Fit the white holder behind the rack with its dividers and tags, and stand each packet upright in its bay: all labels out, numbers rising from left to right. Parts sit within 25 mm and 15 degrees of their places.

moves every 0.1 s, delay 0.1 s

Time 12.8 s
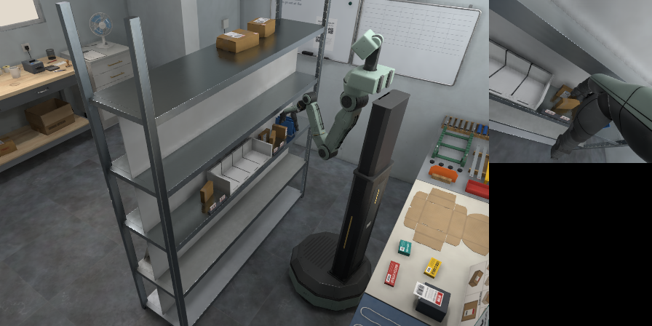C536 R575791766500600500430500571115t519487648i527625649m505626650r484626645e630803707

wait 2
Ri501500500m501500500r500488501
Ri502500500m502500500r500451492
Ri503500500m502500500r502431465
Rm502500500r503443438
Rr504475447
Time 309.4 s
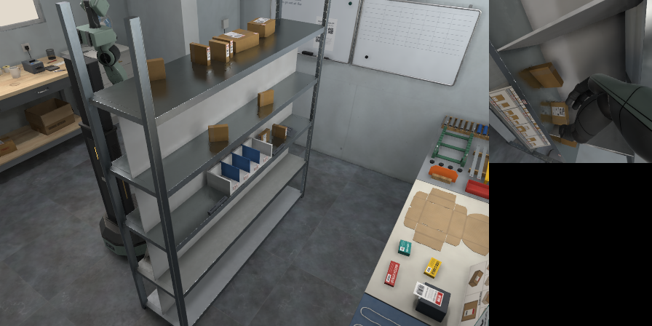C536 R413811757471580448589503455048t519523648i531589650m508590650r487549579e318785799

R551527486497487497500
R549520482497488497500
R538511482498491497500
R525504485499493498500
R513500491
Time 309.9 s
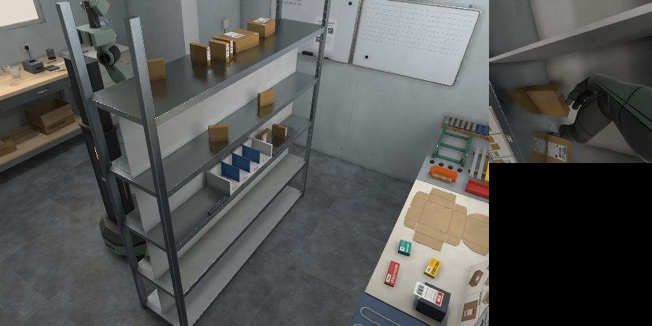C536 R438825750483578440596501473048t519523648i531589650m508590650r487549579e332779796

hold
hold
hold
hold
hold
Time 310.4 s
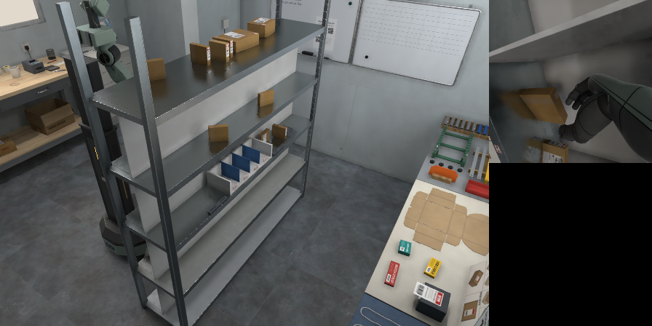C536 R442825747486578439597499477048t519523648i531589650m508590650r487549579e334778795

hold
R500499499
hold
hold
hold
R494494501
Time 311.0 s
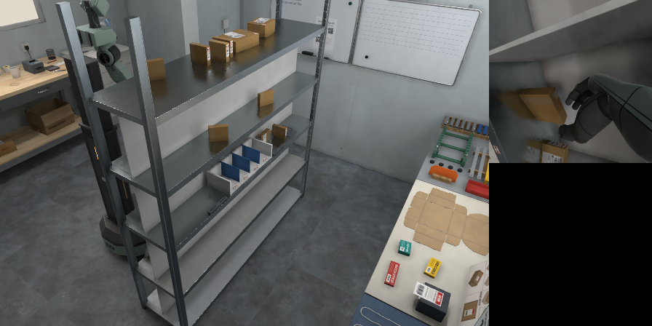C536 R442825747486578439597499477048t519523648i531589650m508590650r487549579e334778795

R488489503500501499500
R485486504
R485484505499501500500
R486484506
R487484507
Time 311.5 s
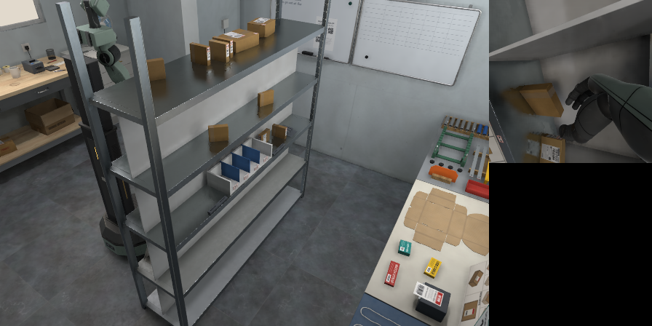C536 R436819749487578439597498476048t519523648i531589650m508590650r487549579e328781796

R489485509
R491487512
R497493516500501500500
R504500518
R511506516
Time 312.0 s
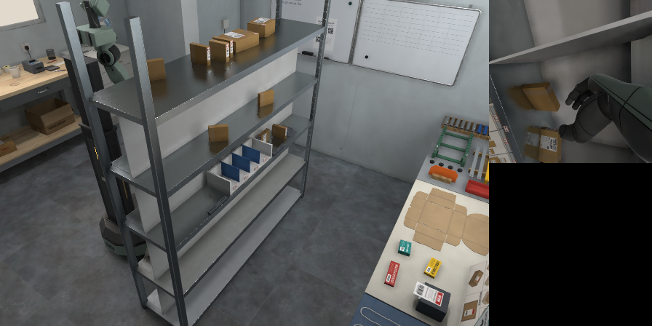C536 R431812755487578439597498476048t519523648i531589650m508590650r487549579e324783798

R514511512
R516513507
R516513501
R515514496500500499500
R514514492
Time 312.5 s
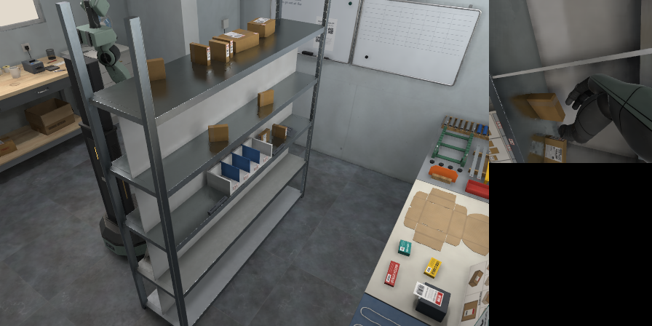C536 R438818760486578439597498475048t519523648i531589650m508590650r487549579e331780800

R512513488
R512512486500500499500
R510514486
R508514486
R505516487499500500500
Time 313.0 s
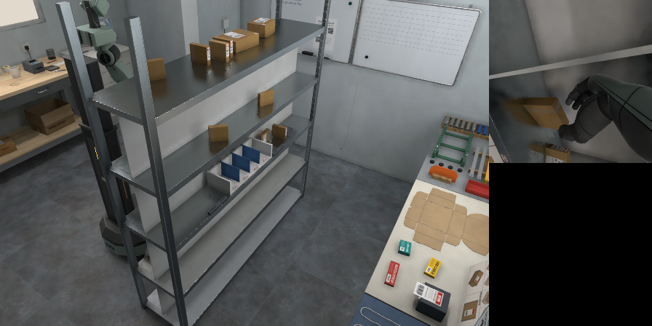C536 R445826754486578439597497474048t519523648i531589650m508590650r487549579e337777798

R504518489499501501500
R502519491
R500520492500500501500
R499519493500500501500
R499516495
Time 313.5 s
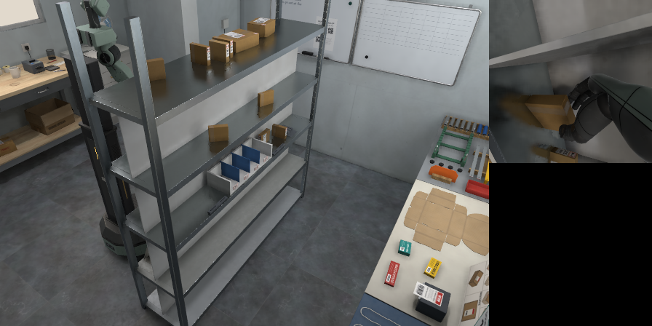C536 R447836747483577438596499473048t519523648i531589650m508590650r487549579e342774795

R499509498500500500500
hold
R500500500
hold
Rt500502500i500498500m500498500
Rt500505500i500494500m500495500
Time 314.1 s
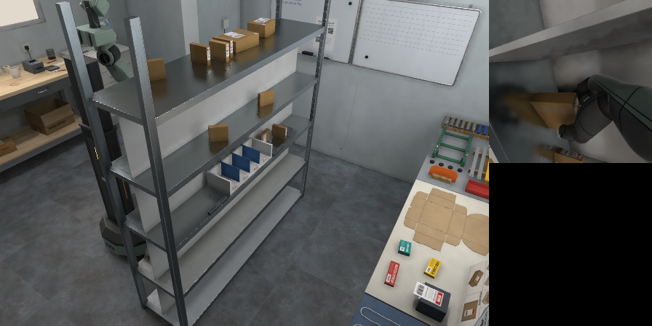C536 R447840746483577438596500473048t519523648i531589650m508590650r487549579e343773795

Rt500508500i500491500m500492500
Rt500510500m500490500
Rt500509500i500494500m500495500
Rt500503500i500495500m500495500
Ri499497499m500498499
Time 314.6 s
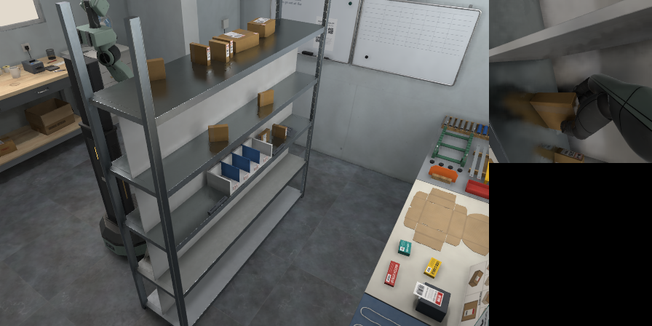C536 R447840746483577438596499473028t519533649i531580650m508580650r487549579e343773795

Rt501508498i499495498m500495498r500500497
Rt502516496i499493498m500493497r500500496
Rt502517495m500493497
Rt502518495i499491498m500491497r500500497
Rr500500497
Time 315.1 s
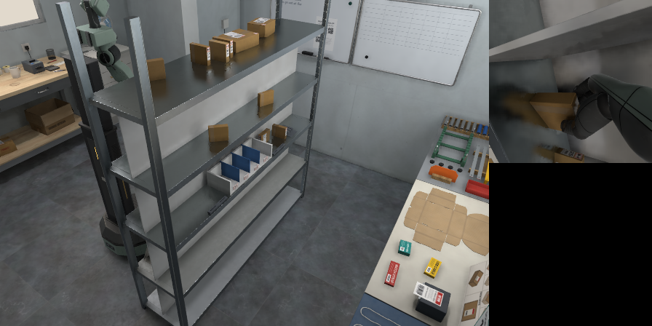C536 R447840746483577438596500473026t519534648i531579650m508579650r487549576e343773795

R499498501r500500497
R496489503r500501497
R491480507r500501497
R483477512
R476477516m499491497r500501497
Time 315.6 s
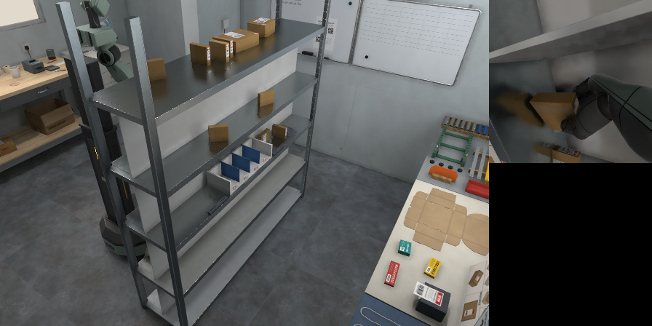C536 R445836747483577438596499473026t520534648i531578650m509579650r487549571e340775796

R474477517500499498500
R474476517501498497500
R474473517501497496500r499501499
R474468517502496494500
R473464518503496494500
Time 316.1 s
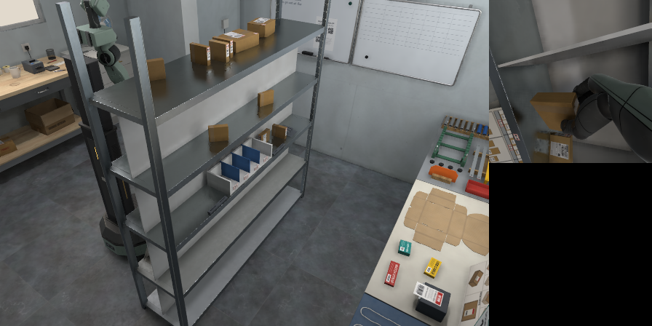C536 R432823757490578439597495477026t520534648i531578650m508578650r486551568e321784799

R474460518504496493500
R475456517505496491500
R476453515508496489500
R477450513512496487500
R480450510516495484500
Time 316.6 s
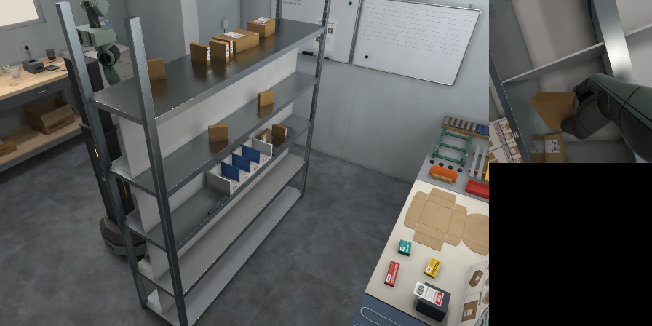C536 R418800767509584447597480484026t520534648i531578650m508578650r486551567e303788800

R484450506520494481500
R488452502522494479500
R491456498522494479500
R493459495521494479500
R494459493518494480500
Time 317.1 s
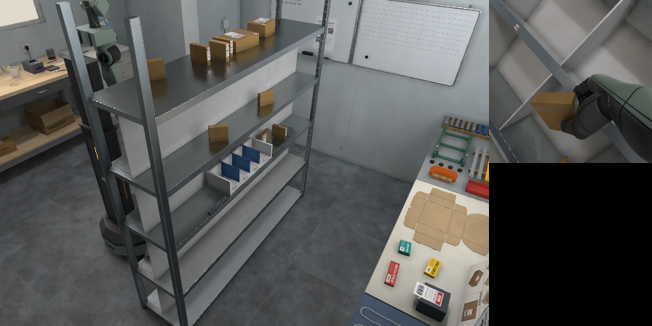C536 R411774771545588483586452482026t520534648i531578650m508578650r486551567e292789799

R494457493516494481500
R493454492514494481500
R493449490511493480500
R492444489508492480500
R491442489505492482500
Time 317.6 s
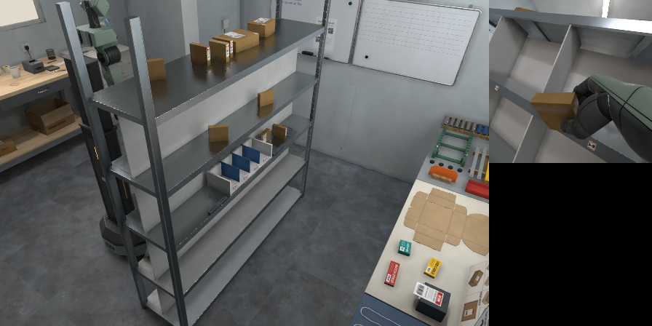C536 R409748769574566513567430475026t520534648i531578650m508578650r486551567e291790798

R491442490501493484500
R490442490498494486500
R490442490497495487500
R490442490495495488500t501517495
R490442489493495488500
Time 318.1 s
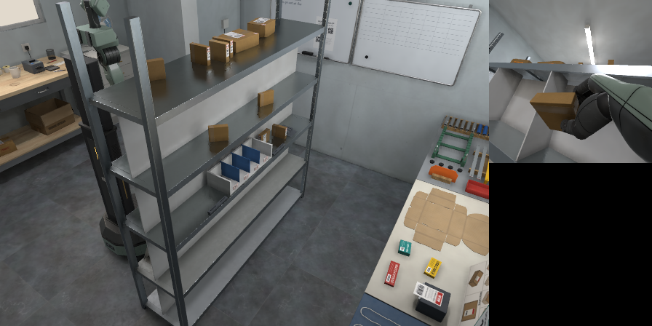C536 R404715763588542524546413482026t520534648i531578650m508578650r486551567e303787786

R491442487492495489500
R492442487491495490500
R492443487490496490500
R493444486490496491500
R494447485489497493500
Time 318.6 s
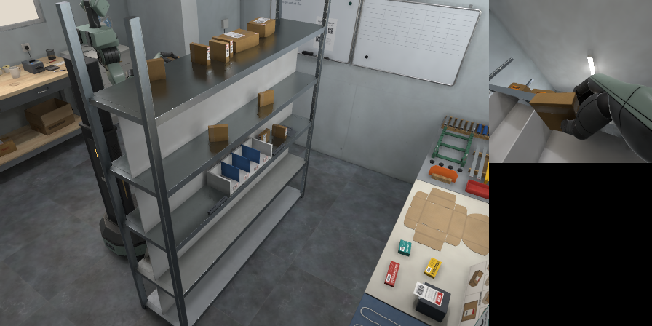C536 R399682757592528527529404501026t519533648i531578650m508578650r486551567e320775760

R495449485488497493500
R497451484488497494500
R499453482488498496500
R501455481487498497500
R503458480486498498500
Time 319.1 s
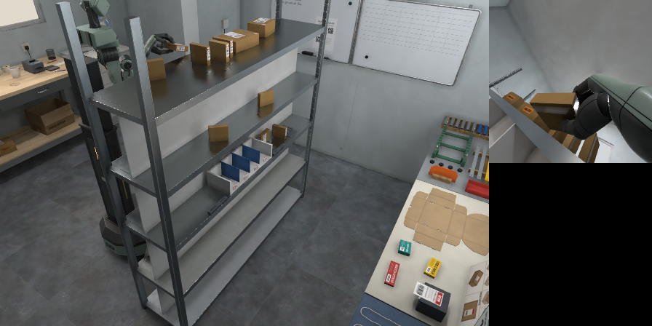C536 R397654748593525527518405525026t519533648i531578650m508578650r486551567e331752734

R504459479485498500500
R507463476484499502500
R512467473483500504500
R515470471482501505500
R519477470482502507500
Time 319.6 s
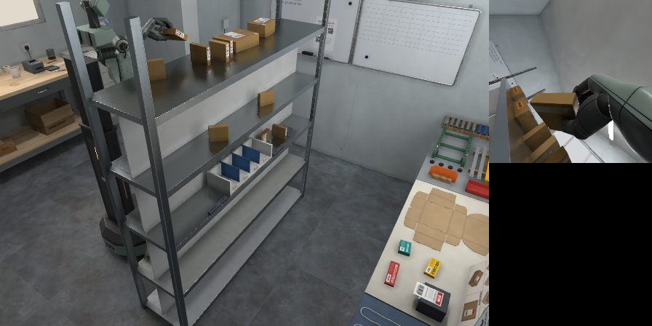C536 R401633734591534522519417553026t519533648i531578650m508578650r486551567e336720717

R522483469482503509500
R524487470483503511500
R525492471484504512500
R526496471484504512500
R526499471484505512500
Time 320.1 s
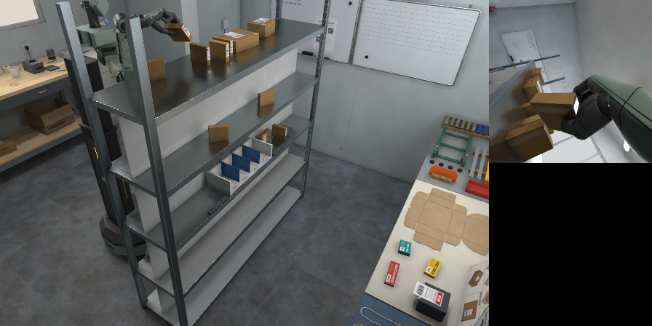C536 R413625717583555505533444576026t519533648i531578650m508578650r486551567e342688713

R525502474486505511500
R524505476487505511500
R524507477487505511500
R523508478488505510500
R520510481490505509500
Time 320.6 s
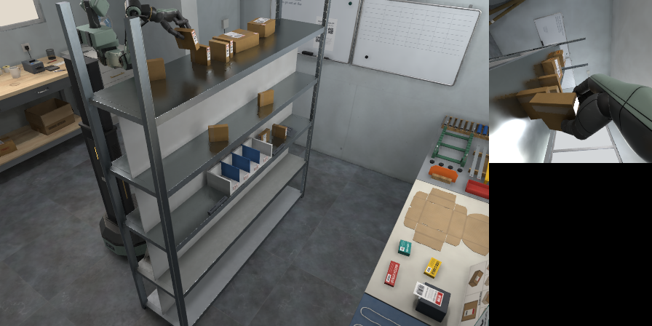C536 R426627701569570484547474584026t519533648i531578650m508578650r486551567e347663720

R518510483492505508500
R518510484492504507500
R516512486492504506500
R513514489494503505500
R509512492496502504500
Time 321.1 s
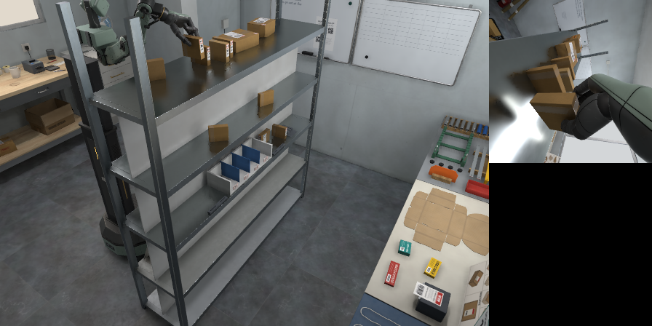C536 R436633691557576468554494584026t519533648i531578650m508578650r486551567e349647729

R504507495
R501502498
R500500499499501500500
hold
hold
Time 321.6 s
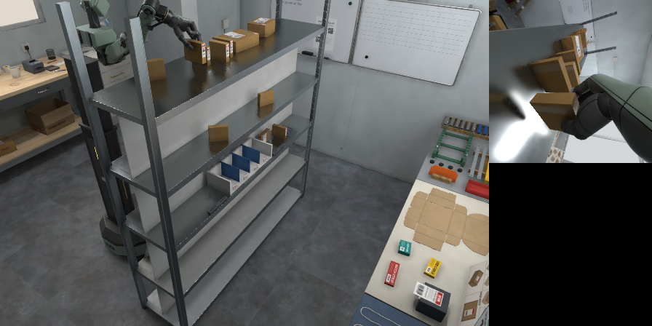C536 R438637689553577465556499583026t519533648i531578650m508578650r486551567e350644731

hold
hold
hold
R499499501
hold
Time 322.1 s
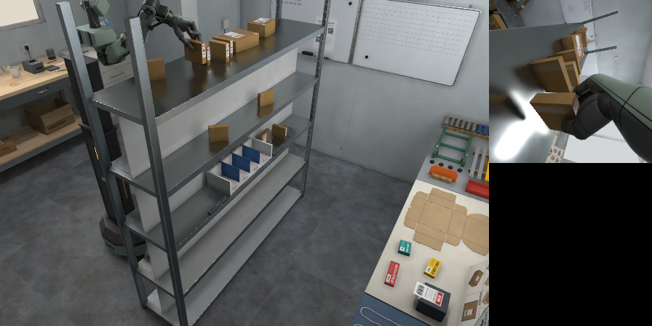C536 R438637689553577464556500583026t519533648i531578650m508578650r486551567e350645731

hold
R500510501501500500500
R500521502502499500500
R501526500
R501523499
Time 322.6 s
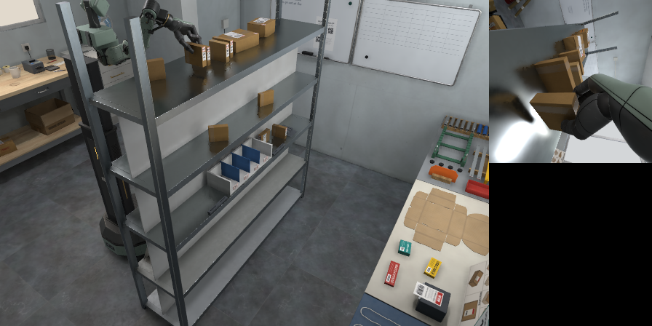C536 R438643690554577466556498583026t519533648i531578650m508578650r486551567e352653729

R500518500
R499511502
R498505503
hold
Rt503517496
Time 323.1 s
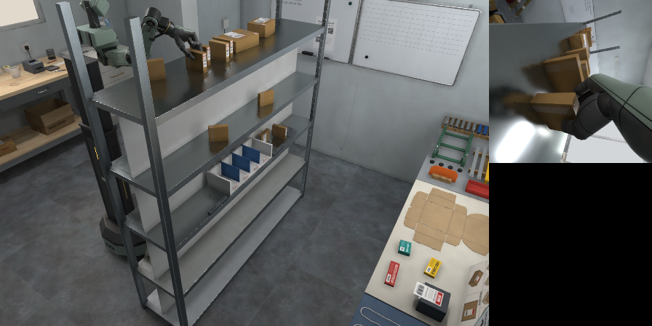C536 R438650690554577466556498583026t519533648i531578650m508578650r486551567e354664726

hold
Rt502513497i499493498m500493498
Rt501504499i500498499m500498499
Rt499500500i500501500m500501500
R500500499t500499500
R500499500i500501500m500501500
Rt500499500i500501500m500501500
R499496501t500497500i500503500m500503500
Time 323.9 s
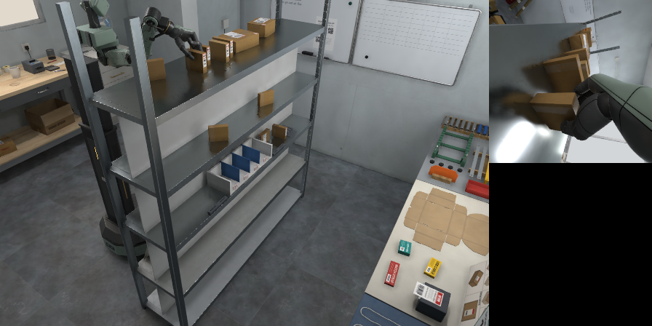C536 R438649690553577466555498583030t519531648i531580650m508580650r486551567e354664726

R496486503t500493500i500507500m500506500r500499503
R492476505t501492500i500508500m500508500r501498507
R489468507t501495500r501497508
R489467507r500499507
R493478505r500500505
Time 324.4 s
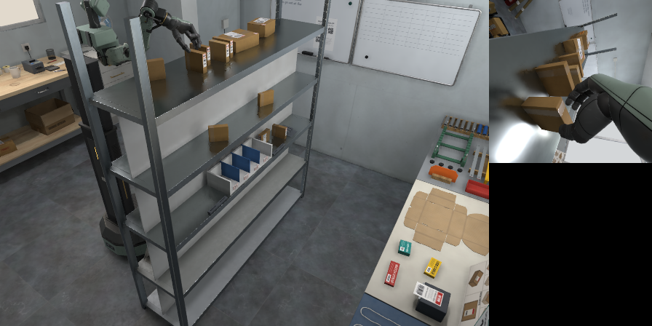C536 R435638692554577466555498583046t519523649i531588650m508589650r487548575e352655727

Rr500500503
hold
Rr500500501
hold
R498499501
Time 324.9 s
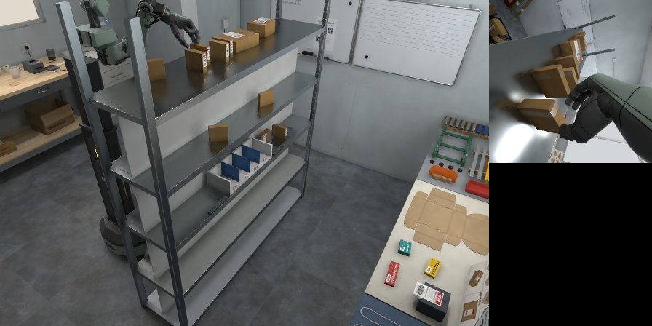C536 R434635692553577466555498583047t520523648i531589650m508589650r487549579e351650729

R495498503500500499500
R492498505500500497500
R489498507500500495500
R486500510500500494500
R483501512500500494500
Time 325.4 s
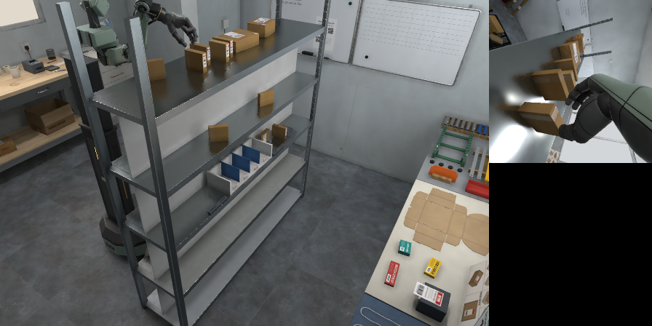C536 R431634695558574466555495583047t520523649i531589650m508589650r487549580e351657726

R481500514500500494500
R480501516500500493500
R477504518501501493500
R476506519501501493500
R476506520501500494500
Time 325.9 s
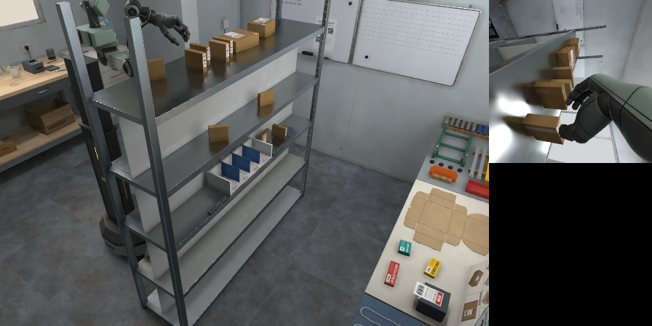C536 R420635704567565464556488582047t520523649i531589650m508589650r487549580e350676720

R474509521501500494500
R472513523501501493500
R471516524501502493500
R471520523501503494500
R471527522502503495500
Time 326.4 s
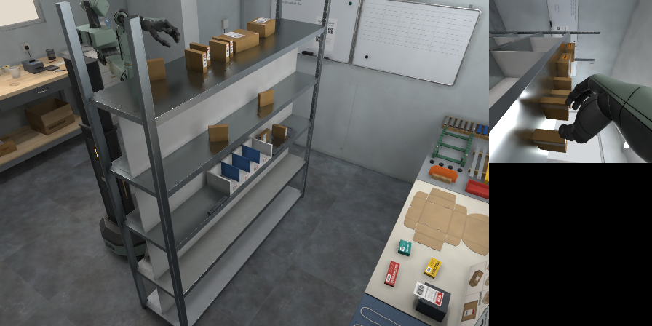C536 R405641716574556462556480580047t520523649i531589650m508589650r487549580e345694716

R471532522503504495500
R474541518504506496500
R476552515504508498500
R482558509505510500500
R488560503506511502500
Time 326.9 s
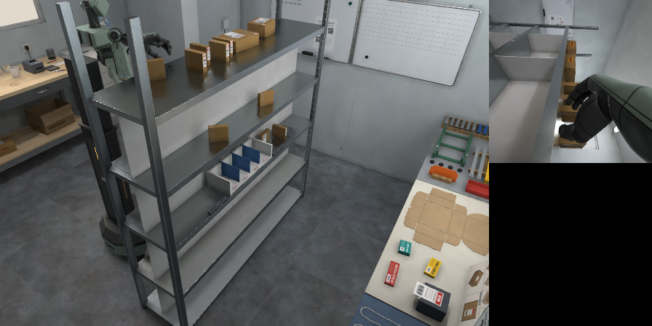C536 R391663725573551455564471571047t520523649i531589650m508589650r487549580e337720717

R494561497506511503500
R497561494506512504500
R499561492506512505500
R500561491506513506500
R502560491506514507500
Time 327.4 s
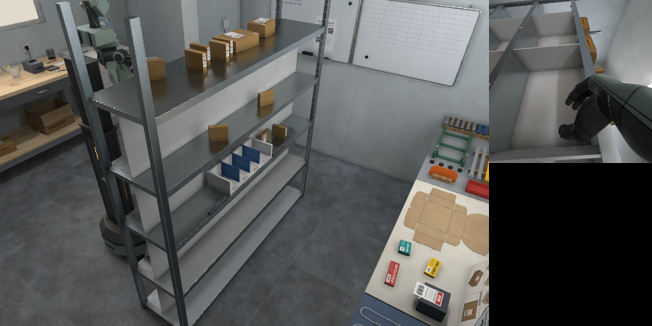C536 R388698722558561446580468551047t520523649i531589650m508589650r487549580e330751733

R503559490505514507500
R503560490505516508500
R502560490505517509500
R501559493505519510500
R500557496505521511500
